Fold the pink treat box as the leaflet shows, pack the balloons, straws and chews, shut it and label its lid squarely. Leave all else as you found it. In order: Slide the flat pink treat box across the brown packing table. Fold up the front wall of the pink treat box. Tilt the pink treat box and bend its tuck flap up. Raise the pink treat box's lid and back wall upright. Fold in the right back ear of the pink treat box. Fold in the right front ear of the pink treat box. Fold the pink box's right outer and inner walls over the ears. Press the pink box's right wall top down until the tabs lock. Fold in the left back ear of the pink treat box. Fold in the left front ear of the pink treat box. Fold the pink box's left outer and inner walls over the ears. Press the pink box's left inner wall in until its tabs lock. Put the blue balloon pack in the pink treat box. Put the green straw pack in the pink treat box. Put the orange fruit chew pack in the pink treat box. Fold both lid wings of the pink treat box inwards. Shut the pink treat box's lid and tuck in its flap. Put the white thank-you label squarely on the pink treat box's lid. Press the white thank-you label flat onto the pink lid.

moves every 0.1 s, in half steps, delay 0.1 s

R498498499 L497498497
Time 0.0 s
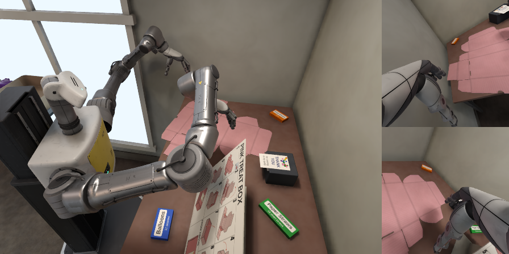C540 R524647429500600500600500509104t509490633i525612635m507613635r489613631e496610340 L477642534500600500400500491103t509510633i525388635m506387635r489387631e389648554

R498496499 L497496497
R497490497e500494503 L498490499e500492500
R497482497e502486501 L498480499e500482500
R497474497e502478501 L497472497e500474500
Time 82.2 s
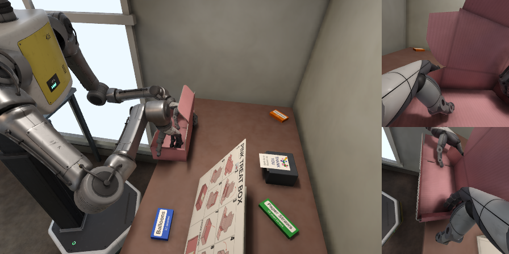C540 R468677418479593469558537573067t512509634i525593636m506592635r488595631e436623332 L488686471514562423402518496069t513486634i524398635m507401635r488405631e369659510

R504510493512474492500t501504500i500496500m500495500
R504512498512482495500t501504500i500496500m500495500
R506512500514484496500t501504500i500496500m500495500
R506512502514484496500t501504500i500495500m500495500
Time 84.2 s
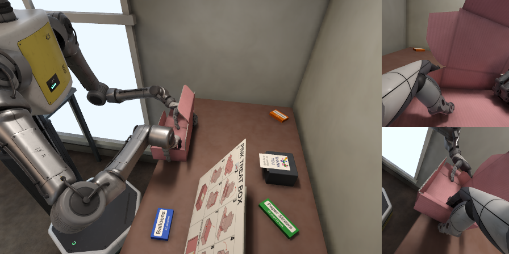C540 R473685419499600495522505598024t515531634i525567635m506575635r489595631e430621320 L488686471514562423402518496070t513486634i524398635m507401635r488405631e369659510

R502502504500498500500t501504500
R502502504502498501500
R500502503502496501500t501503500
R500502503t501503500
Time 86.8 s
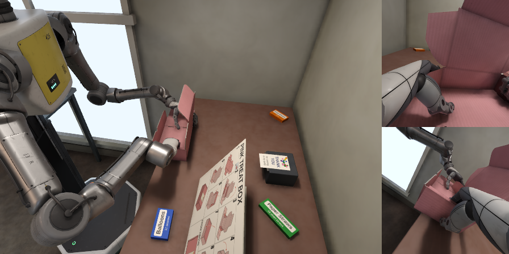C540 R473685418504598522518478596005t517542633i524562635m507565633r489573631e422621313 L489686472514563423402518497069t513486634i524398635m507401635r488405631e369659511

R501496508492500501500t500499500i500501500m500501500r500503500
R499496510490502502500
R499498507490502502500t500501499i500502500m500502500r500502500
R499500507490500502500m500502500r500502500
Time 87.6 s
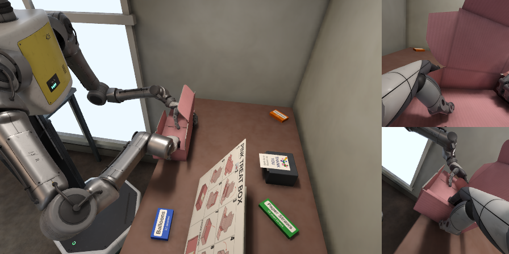C540 R473685420502600509519491598016t516536633i524567635m507569633r489579631e426622317 L488686472514563423402518497069t513486634i524398635m507401635r488405631e369659511

R496490499489510504500t498489500i501510501m500510502r500508500
R494488498490512502500t498485501i501511501m500511502r500509500
R494488498492512504500t498490501r500505501
R494488498492512504500t499496501m500502501r500501501
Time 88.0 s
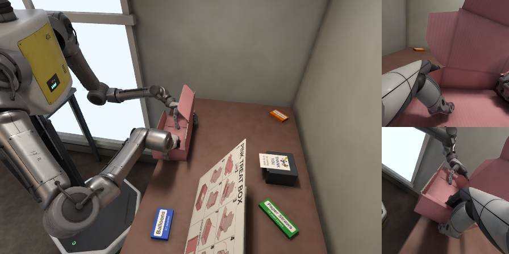C540 R472683419500600502526499597038t514524634i525577635m507579635r489587631e425623318 L488686472514563423402518497069t513486634i524398635m507401635r488405631e369659511

R495486496490512502500r500498500 L495522496
R495488496490512502500i500501500r500497500
R497488497489512504500t500498500i500503500m500501500r499500500
R496490502488516505500t499495500i500506500m500505500r500504500
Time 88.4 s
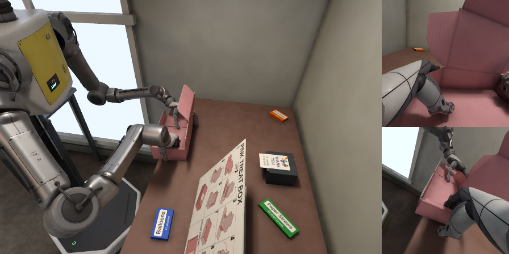C540 R471681418498600495534505594042t514522634i525580636m507580635r489585631e425624319 L488686472514563423402518497069t513485634i524398635m507401635r488405631e369659511

R498490506484520507500t499492500i500508500m500508500r500508500
R495492509482522509500t498490500i500510500m500510500r500510500
R497492510481522510500t498490500i500510500m500510500r500510500
R495492509481522510500r500505500
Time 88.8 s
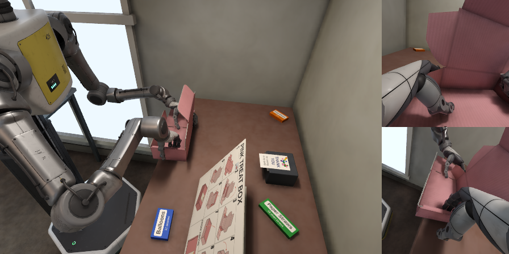C540 R470679418491598485547517587062t512512634i525590636m507590636r489595632e428626325 L488686472514563423402518497069t513486634i524398635m507401635r488405631e369659511

R498490509481524510500r500501500
R496492507482524509500r500498500
R498492509482522509500
R498492509481522510500r500498500
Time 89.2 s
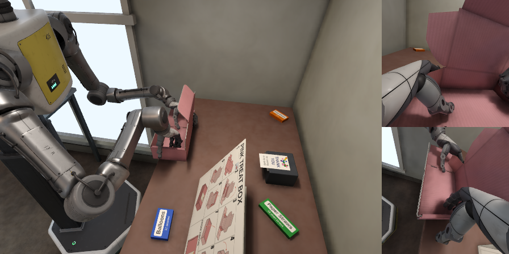C540 R468677419481595475559531575071t511507634i525595636m507595636r489597632e433627332 L488686472514563423402518497069t513486634i524398635m507401635r488405631e369659511

R498492509481522510500
R496492507481524510500r500499500
R498494509484524510500
R501494511488528511500
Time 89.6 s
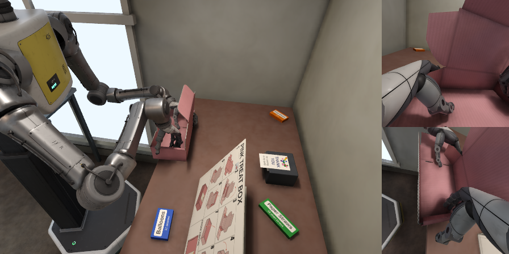C540 R467675420470589467567545559072t511507634i525595636m507595636r489596632e437627340 L488686472514563423402518497069t513485634i524398635m507401635r488405631e369659511

R502496513491532511500
R504496514491536511500
R504498514494538510500
R504496514495538512500e513494524
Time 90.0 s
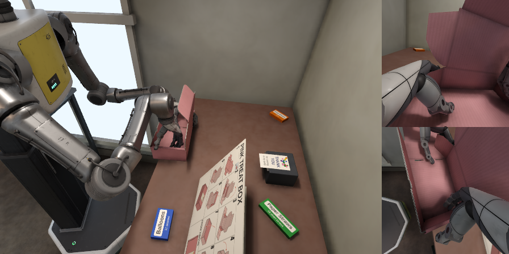C540 R467674423455584470575554538072t511507634i525595636m507595636r489596631e439629348 L488686472514563423402518497069t513485634i524398635m507401635r488405631e369659511

R504498511495534509500e524480512
R505498507496520505500r500499500e520480504
R502500501
hold
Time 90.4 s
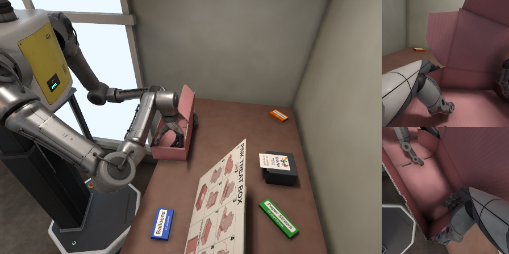C540 R467674426446581477578559522072t511507634i525595636m507595636r489596631e442626349 L488686472514563423402518497069t513486634i524398635m507401635r488405631e369659511

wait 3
R498500499
hold
hold
R501504498502502491500r499498500
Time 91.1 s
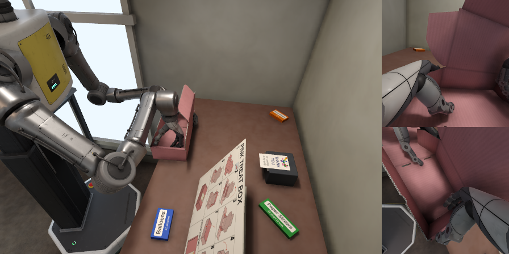C540 R467674425446581477578559522072t511507634i525595636m507595636r489596631e442626349 L488686472514563423402518497069t513485634i524398635m507401635r488405631e369659511

R503508497504504483500
R501512496507506477500
R501512496507504477500
R501514496505504478500
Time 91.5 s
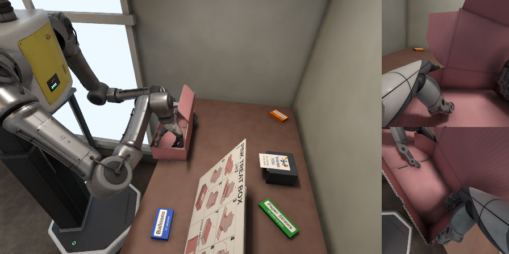C540 R468675425457589482586546522074t511504634i525595636m507595636r489594631e438628345 L488686472514563423402518497069t513485634i524398635m507401635r488405631e369659511

R500518497504504480500t500506500i500497500m500498500r500497500
R497518497503502484500t501512500i500496500r500501500
Rt501515501i500496500m500497500r500502500
R495520496t501516501i500497500
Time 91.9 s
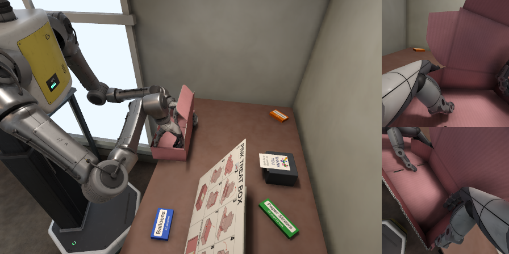C540 R469675425464592484590538522075t510500633i525591636m507593636r489594631e437629344 L488686472514563423402518497069t513485634i524398635m507401635r488405631e369659511

R495520496501502496500t501518500i500497500
R495520496t501518500
R497516497t501517501
R500496503t501513501i500502500m500501500r500501500
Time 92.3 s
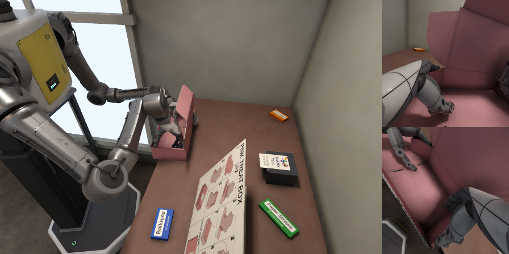C540 R469675425463592484590539521072t511501633i525588636m507592636r489596631e437629344 L488686472514563423402518497069t513485634i524398635m507401635r488405631e369659511

R504476511504498493500t501507501i500506500m500504500r500502500
R506476521510490488500t500501500i500509500m500506500
R505486531517482483500t499495500r500502500
R504500532522478480500
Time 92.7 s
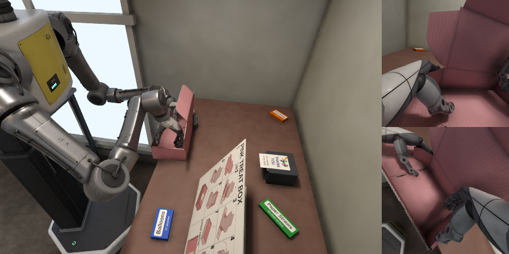C540 R470672429471595488590532529074t511506634i525597636m507597636r489598631e437629344 L488686472514563423402518497069t513485634i524399635m507401635r488405631e369659511

R504506529522476480500t500501500i500499500m500498500r500498500
R505512525521480481500t501505500i500496500m500495500r500495500
R503518521520486486500t501508500i500496500
R504520517519492487500t501503500i500496500m500495500r500495500
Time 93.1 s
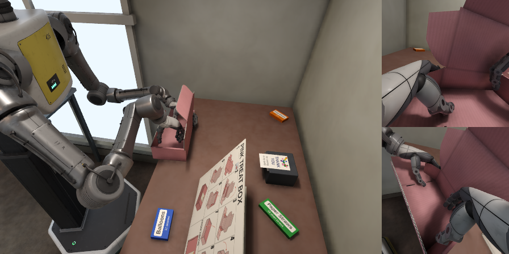C540 R471674435484599499588515545068t512509634i525594636m507593636r489594631e432631340 L488686472514563423402518497069t513485634i524399635m507401635r488405631e369659511

R502520513515494489500t500503500i500496500m500495500r500495500
R502518513515494489500t500502500i500496500
R501520511513494490500t500503500i500498500m500499500
R502526510512496492500t500499500e479512490
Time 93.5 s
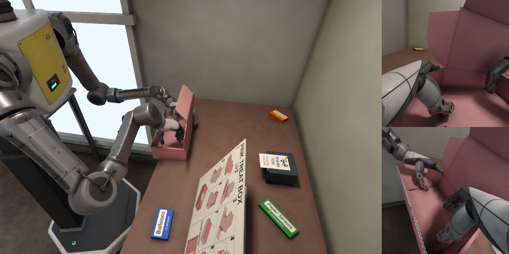C540 R472678438491599509586503550060t512513634i525590636m507589636r489589631e427635337 L488686472514563423402518497069t513485634i524399635m507401635r488405631e369659511

R502532507508496494500t500500499i500499500m500499500
R502540504505498497500m500499500
R500546503t500501500
R500542500
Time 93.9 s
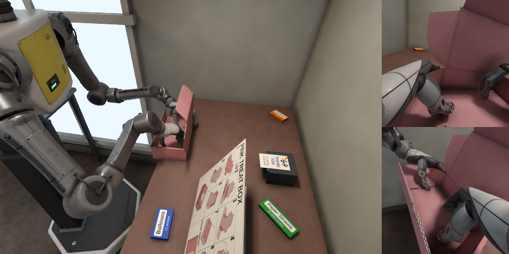C540 R472686440493599513586499552060t512513634i525589636m507588636r489589631e423638337 L488686472514563423402518497069t513485634i524399635m507401635r488405631e369659511

R500530500
R498518499m500501500
hold
R498516499500500500500m500502501
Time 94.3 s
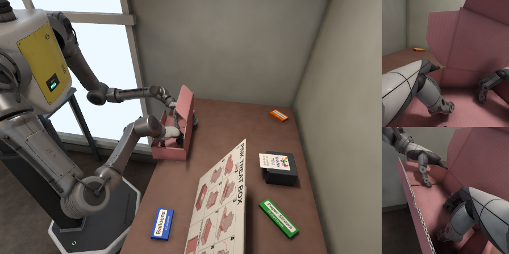C540 R472687440494599513586498552059t512513634i525589636m507587634r489589631e422638338 L488686472514563423402518497068t513485634i524399635m507401635r488405631e370659511

Rm499502501 L497524497
Rm499503501
R498518499
R498522499
R498526499m500503502
Rm500504502
hold
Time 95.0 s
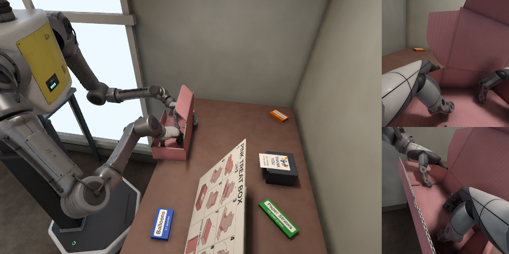C540 R472688440495599512585498552059t512513634i525589636m506587635r489589631e422638338 L488686472514563423402518497068t513484634i524399635m507401635r488405631e370659511

hold
R498528499m500505502 L502496501t498513500i501500500
R498530499 L500490506t498514500m500499500r500497500
Rm499506502 L508478522t498513500m500498500r500494500
L512470542504500495500m500498500r500494500
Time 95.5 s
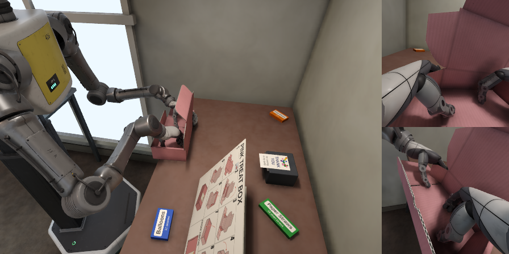C540 R473688440494599512585498552060t512511634i525589636m507586634r489589631e423639338 L488685473514563424402519497079t511495634i525398635m507401635r488403631e369659512

Rm499508503 L517468545515496497500
Rt500503501m499509503 L516478537528494498500t500499500i500503500m500502500r500503500
L512486523535492498500t501495500i500506500m500506500r500507500
Rm499510503 L510490513534492500500t501492500i500509500m500509500r500510500
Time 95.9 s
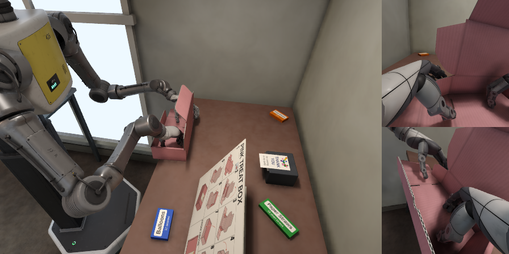C540 R473688440495599512585498552060t512511634i525589636m506586634r489589631e423638338 L491680482517572433402521497081t511498634i525400635m507401635r488401631e371658515

Rt500503501m499511503 L508494509533492499500t502490500i500510500m500510500r500510500
Rt500503501 L509496511533492499500t502490500i500506500m500505500r500505500
Rt501504501m500511503 L509496511534492500500t501497500i500506500m500505500r500504500e510500488
Rm500512503 L509494511533492502500t501497500e512498502
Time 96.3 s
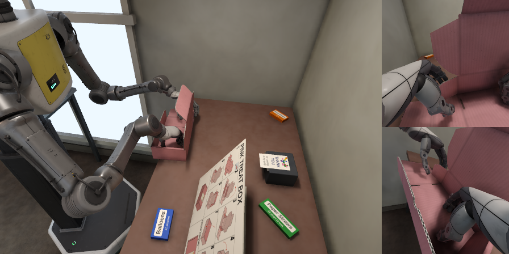C540 R473687440494599512585498552059t512512634i525589636m506586635r489589631e423638338 L493679485521586453402522496060t512487634i525411635m507411635r488411631e373658511

L509494511531492500500t500498500m500501500e511498499
Rt501503500m499513503 L509498511531492500500t501489499i499506500m500503500e512500489
L508498509533492499500t500499500i500501500m500501500e512498495
L505498510533492499500i500499500e512498508
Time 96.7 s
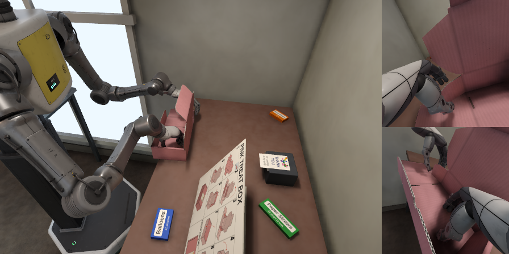C540 R473687440495599512585498552058t512514634i525589636m506588635r489589631e422638338 L495678488523594475403522496049t513481634i525416635m507414635r488413631e375658510

L495500506530492499500e502500504
Rt500502500m500513502 L481506504524494499500e486504491
L464512499514498502500
R495530496t500501500 L454516495
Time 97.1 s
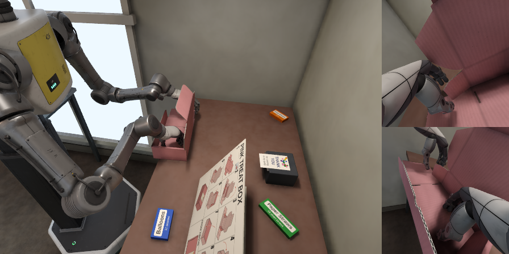C540 R473687440495599512585498552058t513515634i525589636m506589635r489589631e422638338 L493679490524597495403524495054t513484634i525414635m507414635r488413631e373659510

L448512490501502498500
Rt500499500 L449504486501504496500
Rt500498500m499510502 L453500478500506494500
L458498469500508494500
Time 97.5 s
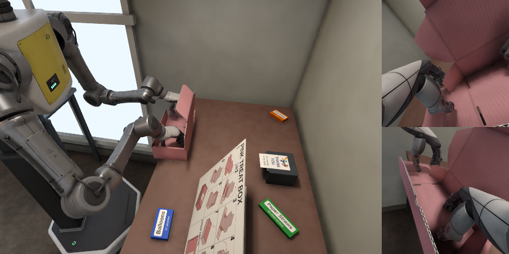C540 R473687440495599513585497552058t513516634i525589636m507590635r489589631e422639338 L482680488525597496403525497055t513484634i525413635m507414635r488413631e362660508

Rt499497501 L465498460500508494500
Rm500510503 L475496452500508494500i500502500e476500501
Rt499496501m500509503 L487498447498508493500e492498512
L499500449498508490500e496500505
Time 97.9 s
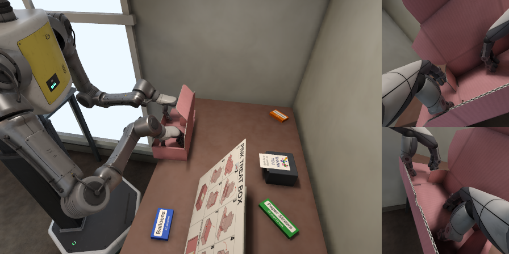C540 R473687440495599513585497552058t513516634i525589636m507590635r489589631e422639338 L476679479529595495405530503053t513484634i525414635m507414635r488413631e357660508

L510506451499506483500e494502492
Rt499495501 L519508453498506475500e491502489
L528510458497504469500e493502484
L531512463498502472500e496504473
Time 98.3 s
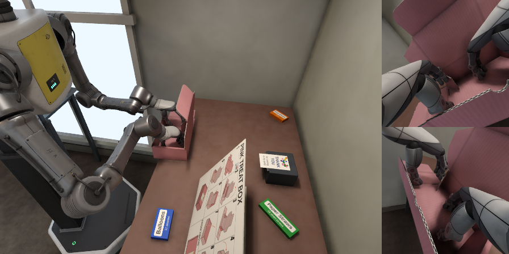C540 R473687440495599513585497552058t513515634i525589636m507589635r489589631e422639338 L479680469542590492410543506053t513484634i525415635m507414635r488413631e356661506

Rt499494500 L521510478497502482500e500504479
Rm499509502 L508504491e498502490
Rt499493500 Li501499501
L502500501i501498501
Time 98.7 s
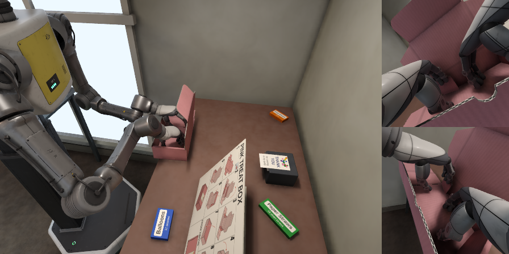C540 R473687440495599513585497552058t513515634i525589636m507589635r489589631e422639338 L483681465552585491415552506053t513484634i525415635m507414635r488413631e355661503

hold
Rt499493500
hold
Rt499492500 L496484507i500499499e505498522
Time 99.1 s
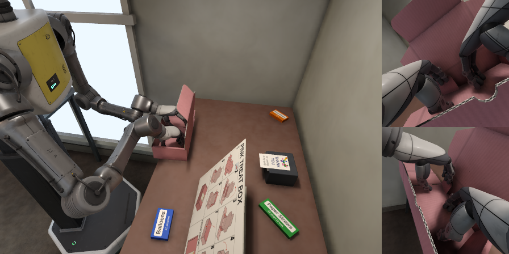C540 R473687440495599513585497552058t513514634i525589636m506589635r489589631e422639338 L483681465552585490415552506054t513484634i526414636m507414635r488413631e356661503

L489452519i499499499e507492551
L481424531e507486569
Rt499492501 L474416541502502501500
Rt499492501 L467430548502504501500t500503500i500497500m500497500r500497500
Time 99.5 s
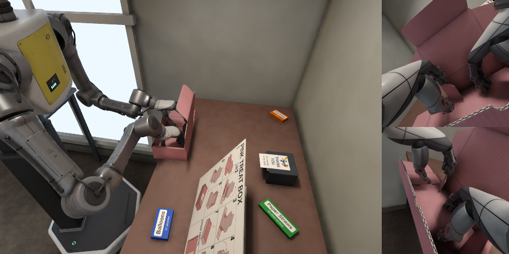C540 R473687440496599513585497552058t513514634i525589636m506589635r489589631e422639338 L480670470552585491415552506054t513484634i525413635m507414635r488413631e356658515

Rt499491501 L456454555503506503500t499506500i500494500m500493500r500494500
L451476558505508504500t499507500i500494500m500493500r500493500
L451486555505510504500
Rm500510502 L453490552505510504500
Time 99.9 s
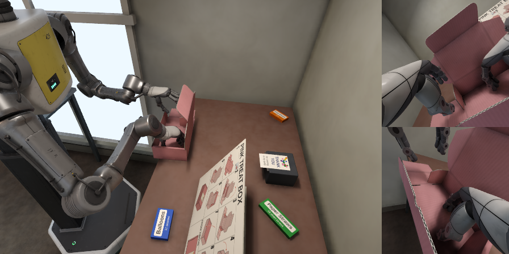C540 R473687440495599512585498552058t513514634i525589636m506589635r489589631e422638338 L471662481549586490414550512067t512490634i525407635m507407635r488407631e350652531

Rt498490500 L455490551505510504500
L465502541503508503500
L486532522
L506556505
